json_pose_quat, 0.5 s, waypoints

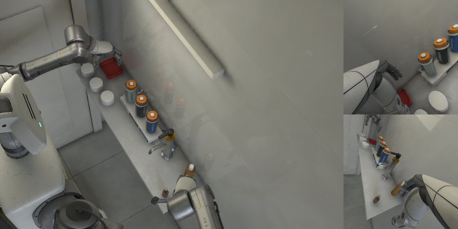R 463 -208 183, 0 0 -100, 76 65 0, 60, tips 12 13 134, 26 88 135, 7 89 135, -11 43 71. L 506 441 173, 0 -1 -100, -99 15 0, 82, tips 11 -2 134, 25 -99 135, 7 -100 135, -11 -43 71. Base. Camera 81 -546 1600, 33 39 -86, 85 -53 8
{"right": {"position": [0.463, -0.208, 0.183], "rotation": [0.002, -0.419, -0.908, -0.001], "gripper": 0.060, "thumb": [0.012, 0.013, 0.134], "index": [0.026, 0.088, 0.135], "middle": [0.007, 0.089, 0.135], "ring": [-0.011, 0.043, 0.071]}, "left": {"position": [0.506, 0.441, 0.173], "rotation": [0.002, 0.653, -0.758, 0.004], "gripper": 0.082, "thumb": [0.011, -0.002, 0.134], "index": [0.025, -0.099, 0.135], "middle": [0.007, -0.100, 0.135], "ring": [-0.011, -0.043, 0.071]}, "base": [0.000, 0.000, 0.000]}

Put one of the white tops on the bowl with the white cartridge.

{"right": {"position": [0.464, -0.208, 0.183], "thumb": [0.012, 0.012, 0.134]}, "left": {"position": [0.475, 0.526, 0.123], "rotation": [-0.001, 0.851, -0.525, 0.000], "thumb": [0.011, -0.001, 0.134]}}
